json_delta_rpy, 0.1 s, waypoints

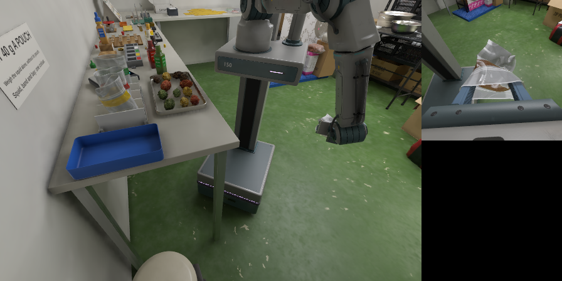R 195 382 761, -82 0 -57, -1 100 1, 63. Base. Camera 938 191 1236, -69 -30 -66, -40 92 0

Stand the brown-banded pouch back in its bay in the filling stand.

{"arm": {"position": {"x": 5.9, "y": 2.2, "z": 15.0}, "grip": 0.58}, "base": {"forward": -0.1, "left": 0.0, "turn_left": -0.1}}
